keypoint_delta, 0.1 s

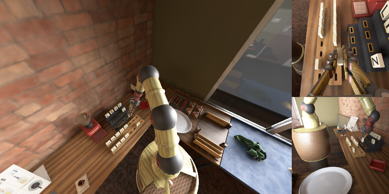R -167 875 525, -40 79 -46, -76 0 65, 13. Base. Camera 1046, 0 76 65, 100 0 0

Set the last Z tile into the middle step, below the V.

R455478517492499505511500488 B500500500
